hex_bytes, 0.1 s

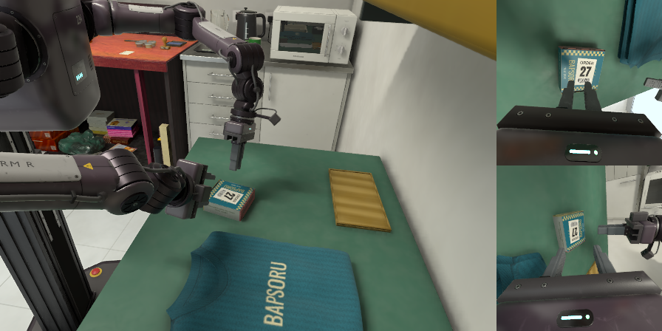R -78 429 569, 30 57 76, 21 -82 53, 50. L -16 456 720, -12 94 -32, -34 -34 -87, 17. Base. Camera 568, 2 53 84, 100 -4 0

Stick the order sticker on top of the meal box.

7FD8018058008008008C480276A7287B17FE7FE8B0800800800
